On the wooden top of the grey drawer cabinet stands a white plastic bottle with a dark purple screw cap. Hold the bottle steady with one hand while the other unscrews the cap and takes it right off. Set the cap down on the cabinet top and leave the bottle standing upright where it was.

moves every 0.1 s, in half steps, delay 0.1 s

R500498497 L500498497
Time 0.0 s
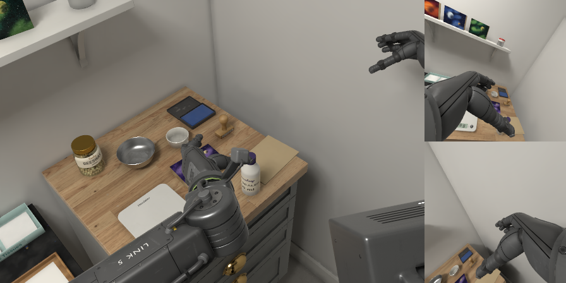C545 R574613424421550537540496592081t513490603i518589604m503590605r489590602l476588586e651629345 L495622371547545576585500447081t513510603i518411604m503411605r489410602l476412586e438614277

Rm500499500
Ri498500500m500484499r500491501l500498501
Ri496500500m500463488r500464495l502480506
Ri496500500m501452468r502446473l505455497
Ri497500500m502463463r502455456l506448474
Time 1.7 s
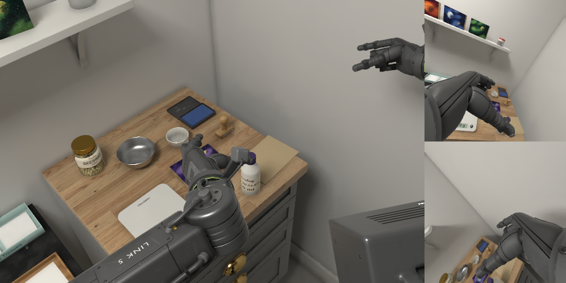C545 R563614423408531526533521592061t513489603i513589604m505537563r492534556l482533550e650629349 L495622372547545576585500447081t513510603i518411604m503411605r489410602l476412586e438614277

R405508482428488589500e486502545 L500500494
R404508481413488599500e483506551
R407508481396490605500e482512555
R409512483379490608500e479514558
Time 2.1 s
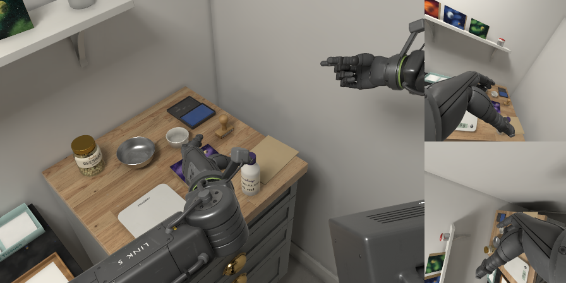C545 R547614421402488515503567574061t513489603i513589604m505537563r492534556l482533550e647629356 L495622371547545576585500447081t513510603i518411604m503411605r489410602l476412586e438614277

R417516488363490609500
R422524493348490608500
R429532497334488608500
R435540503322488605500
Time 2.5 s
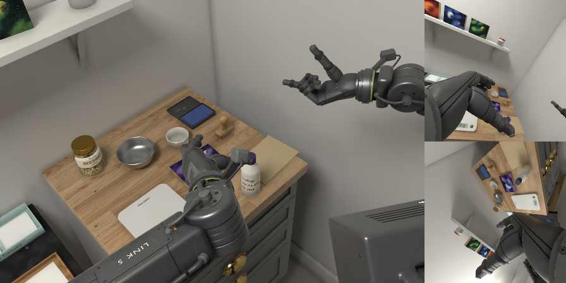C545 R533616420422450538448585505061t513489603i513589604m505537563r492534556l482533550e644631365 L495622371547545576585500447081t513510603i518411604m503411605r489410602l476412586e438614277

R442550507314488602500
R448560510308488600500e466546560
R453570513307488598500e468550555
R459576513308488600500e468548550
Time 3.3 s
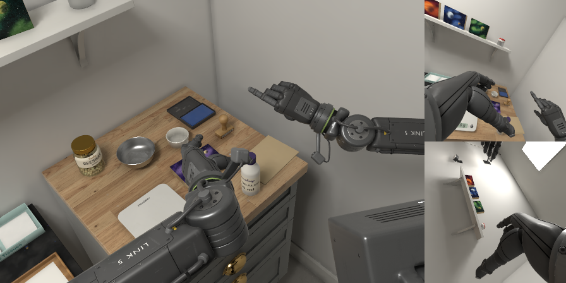C545 R518641426436532570445417489061t513489603i513589604m505537563r492534556l482533550e633645383 L495622371547545576585500447081t513510603i518411604m503411605r489410602l476412586e438614277

R494596511349514587500
R500596508360520581500
R504596507376524574500
R510592504390528565500
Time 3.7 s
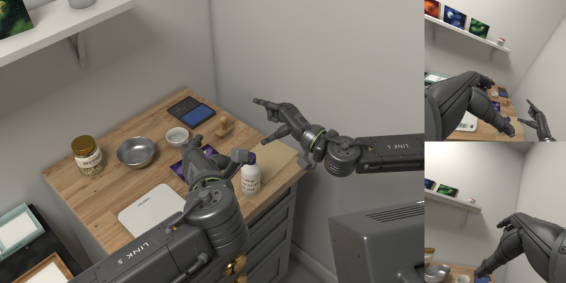C545 R516658427419545539491426567061t513489603i513589604m505537563r492534556l482533550e629653388 L495622371547545576585500447081t513510603i518411604m503411605r489410602l476412586e438614277

R513586501404530557500
R514576497418530548500
R513566496434528538500
R511554494448524530500
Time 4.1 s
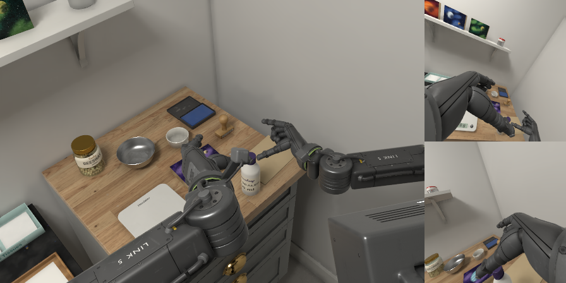C545 R518672428411535530522476594061t513489603i513589604m505537563r492534556l482533550e626660389 L495622371547545576585500447081t513510603i518411604m503411605r489410602l476412586e438614277

R510540493463518520500
R506524494477512511500
R504510496489506506500
hold
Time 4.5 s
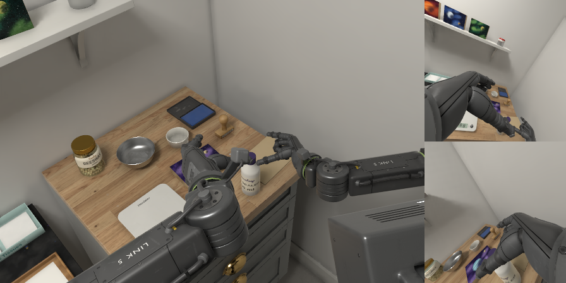C545 R519679427411531532533499594061t513489603i513589604m505537563r492534556l482533550e625663390 L495622371547545576585500447081t513510603i518411604m503411605r489410602l476412586e438614277

hold
hold
hold
hold
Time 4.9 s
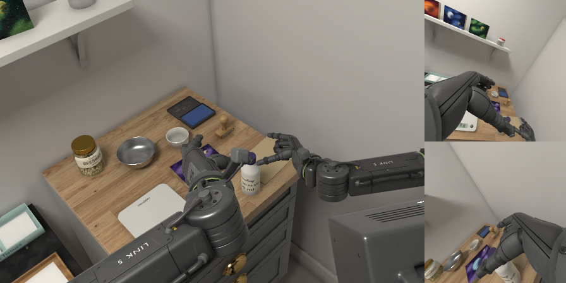C545 R520679427410531532534500594061t513489603i513589604m505537563r492534556l482533550e625663390 L495622371547545576585500447081t513510603i518411604m503411605r489410602l476412586e438614277

R500498494
R500496494
hold
hold
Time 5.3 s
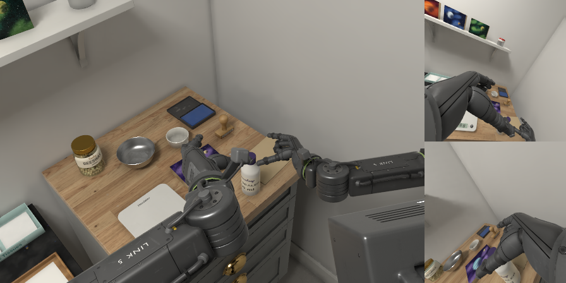C545 R520679427410531532534500594061t513489603i513589604m505537563r492534556l482533550e625663390 L495622371547545576585500447081t513510603i518411604m503411605r489410602l476412586e438614277

hold
Rt500503501i500498501 L496516504501502499500
Rt500508501i500492501 L492540514504504496500
Rt500511501i500489501 L485572530507506493500
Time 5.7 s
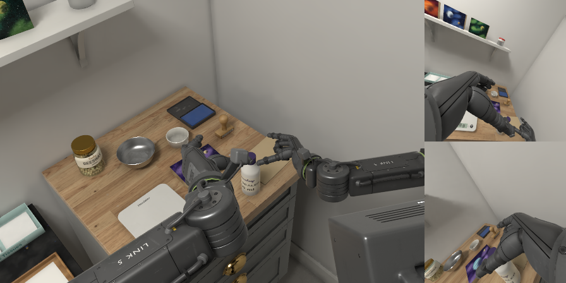C545 R520679427410531532534500594059t513491604i513588604m505537563r492534556l482533550e625663390 L495623372548544576584500446081t513510603i518411604m503411605r489410602l476412586e438615277

Rt500511500i500488500 L479598541510508493500e473580524
Rt500505501i500496500m500500499l500500499 L478614548511512491500
Rt501525499i501478499m500500497r500500498l500500498 L479622552511512491500e472630531
Rt500503500i500499500m500499500r500500499l501500500 L479626555513512490500e477654531
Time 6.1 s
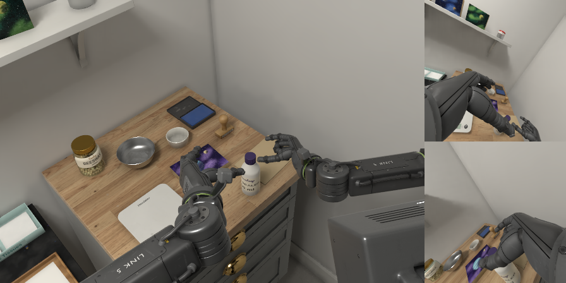C545 R520679427410531532534500594042t513502605i513576606m505537562r492534556l482533550e625664390 L491639380554538575581500442081t513510603i518411604m503411605r489410602l476412586e434627281

Rt501520498i501481498m500500499r500500499l501500499e500502500 L480628557511512489500e489664528
Rt499496499i499504499m500500501r500500501l500500501 L483628557511512489500e501666518
Rt499492499i499507499m500500501 L485626558513512490500e516656516
Rt499487500i499513500 L487626558513510490500e525646511
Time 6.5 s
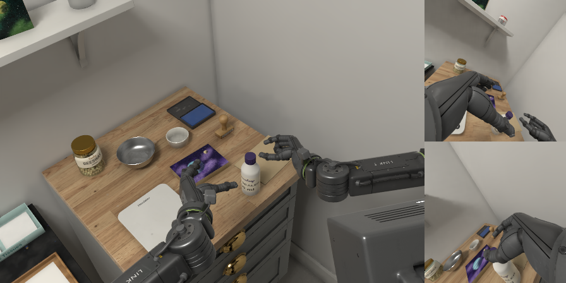C545 R520679427411531532534500594022t513516604i513563605m505537561r492534555l482533549e625663390 L489660390562530573577498436081t513510603i518411604m503411605r489410602l476412586e431652286

Rt500491500 L490626561513510490500e540642514
L495624562513510490500e551632517
Ri500501500 L500624565513512490500
L507622566511512489500
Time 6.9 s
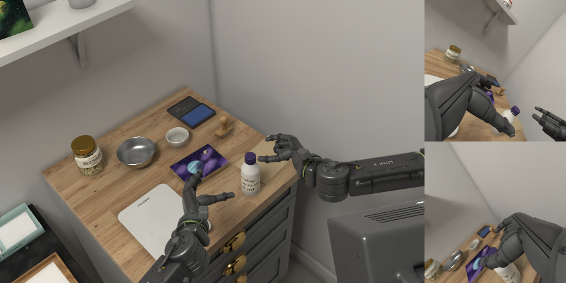C545 R520679427411531532534500594038t512504604i512574605m505536563r492534555l482533550e625664390 L488681401568521570572499431081t513510603i518411604m503411605r489410602l476412586e437676289

L514618568511510489500
L524602564510508490500
L528584556508508491500
L530558544506506494500
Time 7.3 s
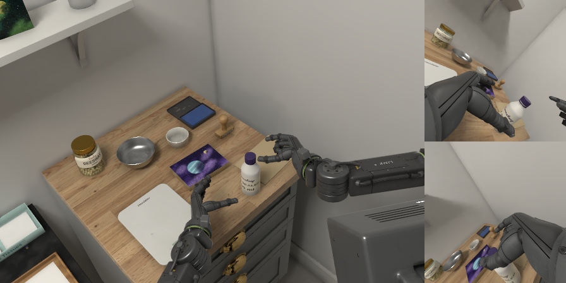C545 R520679427411531532534500594039t513504604i512574605m505536563r492534555l482533550e625663390 L491700412574512566567500426081t513510603i518411604m503411605r489410602l476412586e449694294

L526538531504504496500
L516518516
hold
hold
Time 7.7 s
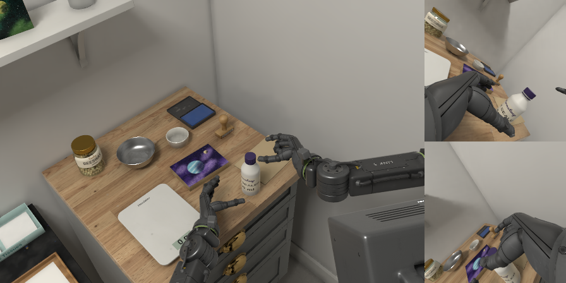C545 R520679427410531532534500594039t513504604i512574605m505536563r492534555l482533550e625664390 L495707417576509564565500424081t513510603i518411604m503411605r489410602l476412586e459700299

hold
hold
hold
L500496497
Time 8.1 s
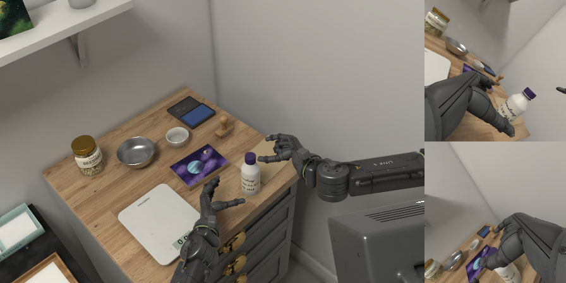C545 R520679427410531532534500594039t513504604i512574605m505536563r492534555l482533550e625664390 L495707417576509565565500424081t513510603i518411604m503411605r489410602l476412586e460700299

L500494497
hold
hold
hold
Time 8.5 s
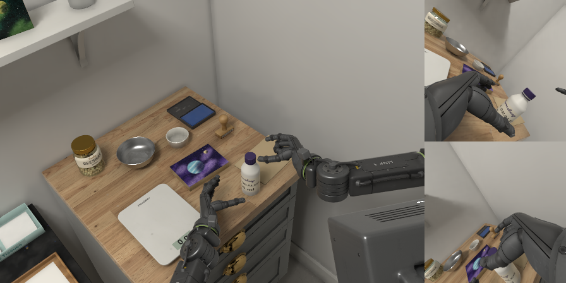C545 R520679427410531532534500594039t513504604i512574605m505536563r492534555l482533550e625664390 L495706417576509565565500424081t513510603i518411604m503411605r489410602l476412586e460700299

hold
hold
Le513512499
hold
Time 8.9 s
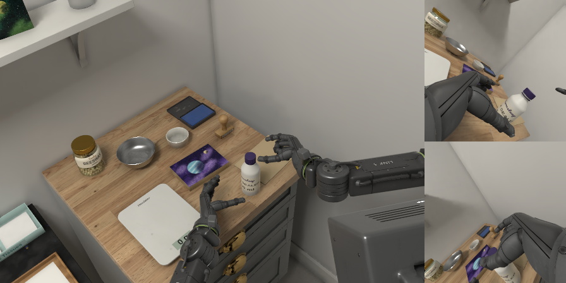C545 R520679427410531532534500594039t513504604i512574605m505536563r492534555l482533550e625664390 L495706417576509565565500424081t513510603i518411604m503411605r489410602l476412586e460700299

Le521520496
hold
Le524520496
L500498497e525522497
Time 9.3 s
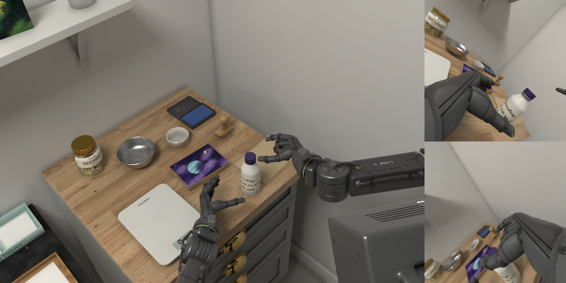C545 R520679427410531532534500594039t513504604i512574605m505536563r492534555l482533550e625664390 L495706417576509565565500424081t513510603i518411604m503411605r489410602l476412586e462703298

Le531526497
Le537526497
R500502497 L510500507e542520508
R500512500 L527506527e543500531
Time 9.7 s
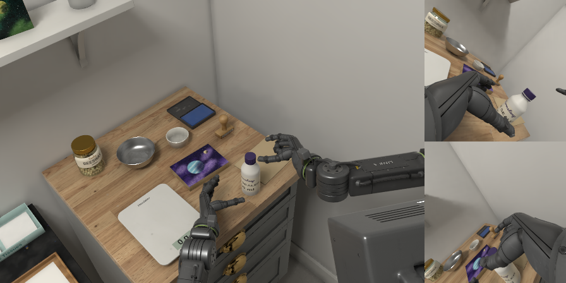C545 R520679427410531532534500594039t513504604i512574605m505536563r492534555l482533550e625664390 L495706418576509565565499424081t513510603i518411604m503411605r489410602l476412586e467707297

R497526506 L548508551e541478555
R494540511 L567510569e547460575
R490546516 L575512572e555452580
R487546516 L572510566
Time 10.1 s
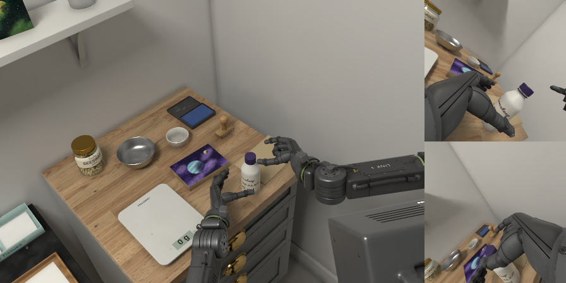C545 R519684429410531532534500594039t513504604i512574605m505536563r492534555l482533550e624666390 L503708427576508565565500424081t513510603i518411604m503410605r489410602l476412586e474705305

R484536513 L561506552501498501500
R483524509 L545502537
R486514503 L531500523
L516498510500500500500
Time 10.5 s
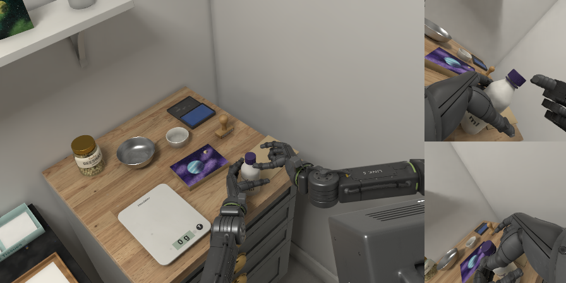C545 R516690431410531532534500594039t513504604i512574605m505536563r492534555l482533550e622671390 L513710436576508565565500424081t513510603i518411604m503410605r489410602l476412586e483697316

R496500499
hold
hold
hold
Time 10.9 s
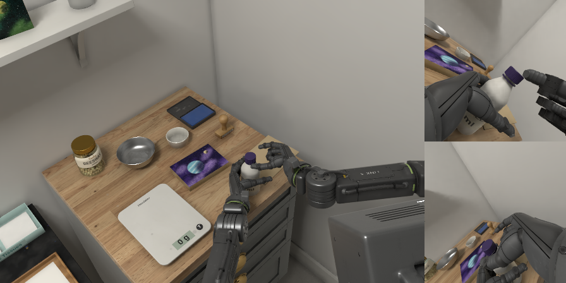C545 R516690432410531532534500594039t513504604i512574605m505536563r492534555l482533550e620673390 L514710437576508565565500424081t513510603i518411604m503410605r489410602l476412586e485695318

hold
hold
hold
L501498493
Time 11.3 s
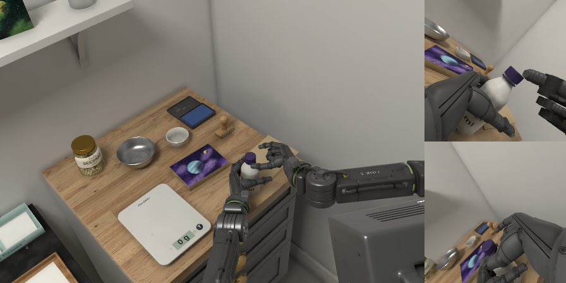C545 R516690432410531532534500594039t513504604i512574605m505536563r492534555l482533550e620673390 L514710437576508565565500424081t513510603i518411604m503410605r489410602l476412586e485695318

hold
hold
hold
hold
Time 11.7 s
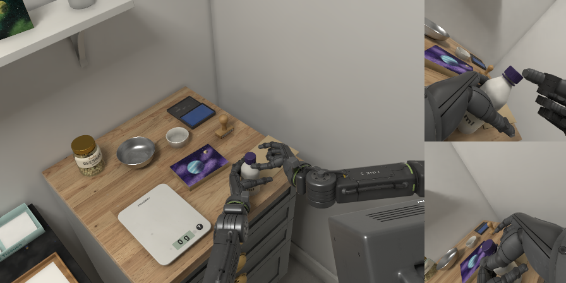C545 R516690432410531532534500594039t513504604i512574605m505536563r492534555l482533550e620673390 L514710437576508565565500424081t513510603i518411604m503410605r489410602l476412586e485696318

Lt500490501i500502500m500511500r500509500l500508504
Lt500476501i500510502m500522500r500518502l500512506
Lt500465501i501523504m499519502r500522502l500512505
Lt502457496i502521503m499513503r500520500l500508503
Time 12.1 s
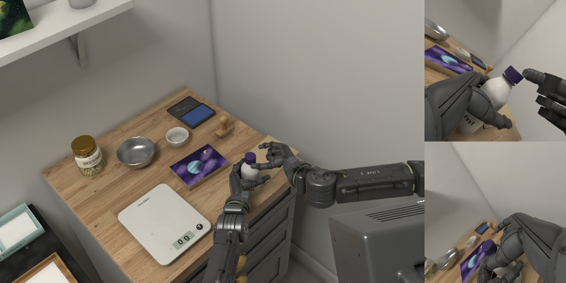C545 R516690432410531532534500594039t513504604i512574605m505536563r492534555l482533550e620673390 L514710437576508565565500424062t513496605i518417606m503425606r489422603l476421590e485696318

Lt503462492i501519501m499512502r500513498l500504501
Lt505460485i500522498m500514500l500503500
Lt505457480m501516499r500506498l500502500
Lt503459480i500522497m501516497r500509498l500504500
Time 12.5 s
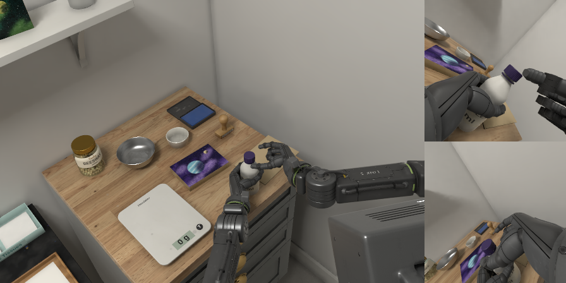C545 R516690432410531532534500594039t513504604i512574605m505536563r492534555l482533550e620673390 L514710437576508565565500424028t514475605i520430607m502439608r489435603l477425591e485696318

Lt502460480i500519498m501517496r500512497l501507500
Lt501460480r501515496l501509501
Lt500460480r501516496l501508501
hold
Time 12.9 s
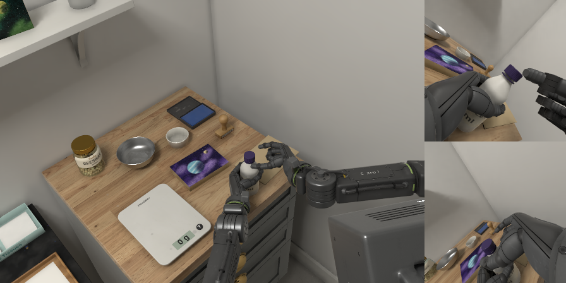C545 R516690432410531532534500594039t513504604i512574605m505536563r492534555l482533550e620673390 L514710437576508565565500424025t514475604i520433607m502441608r489437602l477429591e485696318

hold
R483506503t500506500i500495500 L501498496t502460480r501502500l500500501
R466514511 L501502496t501460480i499518498r501503500l501502502
R458516514i500495500 L500504497t500460480r501504500l501504502
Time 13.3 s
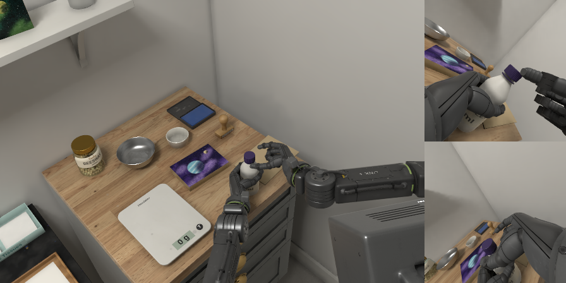C545 R514691432410531532534500594035t513506604i512572605m505536563r492534555l482533550e620673390 L514710437576508565565500424025t514475604i520433607m502441608r489436602l477428591e485696318

R460514514503502500500t500504500i500495500 L500506497t499460480r501507499l501505502
R472510509t500504500i500495500 Lt498459479r500510498l501508502
R482506507t500504500i500495500 Lt497459479r500511497l500510502
R492504503500500500500t500504500i500495500
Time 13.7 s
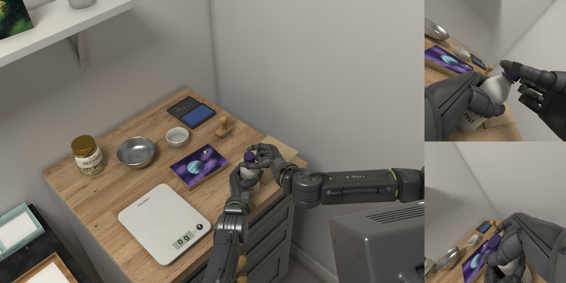C545 R508693434411531533534499594027t513511604i513566605m505536562r492534555l482533550e613681391 L514710437576508565565501424025t513475604i520433607m503441609r490437603l477425592e485695318

Rt500504500i500495500
Rt500504500i500495500 Lt501460480r500503499l500499499
Rt500504500i500495500 Lt500460480r500504499l499497498
R496500499t500504500i500495500 Lt498460480r500506498l500496498
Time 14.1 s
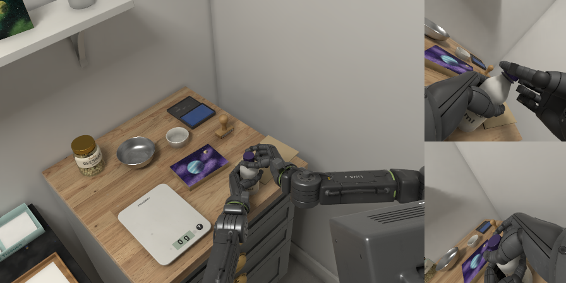C545 R508694435411531533534499594020t513516604i513560605m505536561r492534555l482533550e613682391 L514710437576508565565501424025t513475604i520433607m503441609r490436603l477426591e485695318

Rt500504500i500495500 Lt497460480r500509498l500500499
Rt500504500i500495500 Lt496460479i499519498r500511497l500503501
Rt500504500i500495500 Lr500513497l500504501
Rt500504500i500499500
